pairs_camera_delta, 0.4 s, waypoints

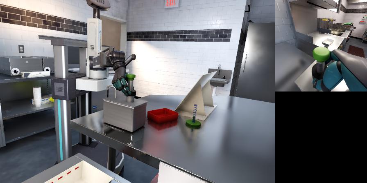R -36 0 827, 49 87 3, -32 20 -93, 48, tips 16 17 122, 24 80 123, 7 80 123, -9 30 75, -17 31 66. Base. Camera 1241, 6 -97 -22

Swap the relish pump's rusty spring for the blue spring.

position x=+0 y=-2 z=-2 rotation rx=+2.5 ry=-48.4 rz=-11.9 grip=-15 thumb thumb_x=+0 thumb_y=+16 thumb_z=-3 index index_x=-1 index_y=-7 index_z=+0 middle middle_x=-1 middle_y=-11 middle_z=-2 ring ring_x=+0 ring_y=-2 ring_z=-6 little little_x=+1 little_y=-1 little_z=-7 | base forward=+0 left=+0 turn_left=+0.0
